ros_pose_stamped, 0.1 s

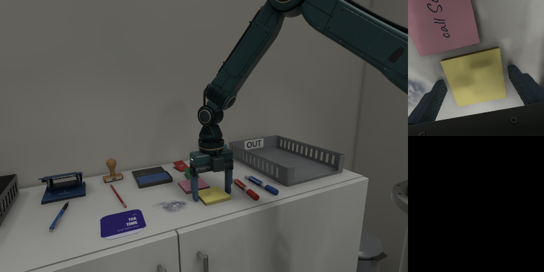R 471 -105 15, 0 0 -100, -71 -70 0, 90. Camera 262 501 328, 34 -91 -23, -94 -35 -3
pose: {position: {x: 0.4714, y: -0.1053, z: 0.0147}, orientation: {x: -0.923, y: 0.385, z: -0.001, w: 0.000}}
gripper: {position: 0.0902}

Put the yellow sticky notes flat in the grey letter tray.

pose: {position: {x: 0.4714, y: -0.1053, z: 0.0153}, orientation: {x: -0.923, y: 0.385, z: -0.001, w: 0.000}}
gripper: {position: 0.0712}
